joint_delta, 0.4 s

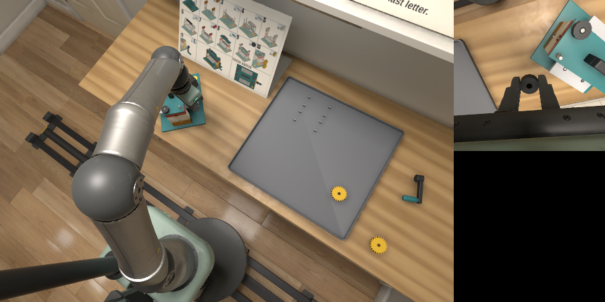R joints -5 20 23 104 -9 58 -138, 477 193 181, 0 -1 -100, 18 98 -1, 26. Torso joints 468. Base. Camera 267 -207 958, 17 27 -95, 54 -83 -14

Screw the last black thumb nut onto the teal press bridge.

R445536518487476480513487 B500500500
